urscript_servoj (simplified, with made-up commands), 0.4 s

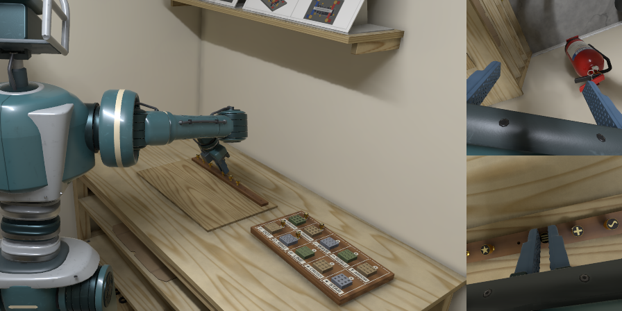R joints 74 58 -96 78 -127 66 90, 547 -489 927, 27 -42 -87, -84 -55 0, 12. L joints 157 37 -113 101 -36 102 -121, 316 156 1373, 0 0 -100, 0 100 0, 110. Torso joints 490. Base. Camera -1032 -379 1688, 91 -8 -41, -7 -100 5
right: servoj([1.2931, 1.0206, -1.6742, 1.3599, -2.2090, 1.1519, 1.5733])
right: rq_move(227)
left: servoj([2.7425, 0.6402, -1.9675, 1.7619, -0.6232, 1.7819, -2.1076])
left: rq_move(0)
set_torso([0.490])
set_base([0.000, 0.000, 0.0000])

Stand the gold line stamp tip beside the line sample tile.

right: servoj([1.3324, 1.0992, -1.6551, 1.4583, -2.1981, 1.2059, 1.5540])
right: rq_move(238)
left: servoj([2.7436, 0.6399, -1.9670, 1.7624, -0.6223, 1.7821, -2.1065])
set_base([0.000, 0.000, -0.0002])
